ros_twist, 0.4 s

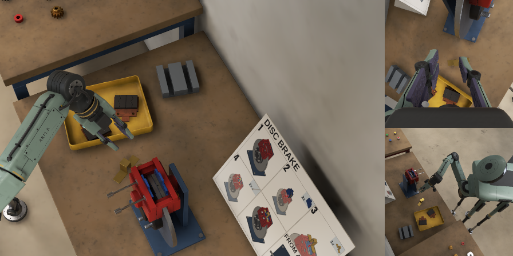R 637 -20 240, 44 -4 -90, -61 -75 -27, 36. Base. Camera 857 -844 1722, -2 51 -86, 100 6 2

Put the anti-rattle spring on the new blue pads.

twist: {linear: {x: -0.032, y: 0.061, z: -0.214}, angular: {x: -0.42, y: 0.03, z: 0.20}}
gripper: {position: 0.036}
cmd_vel: {linear: {x: 0.000, y: 0.000}, angular: {z: 0.000}}
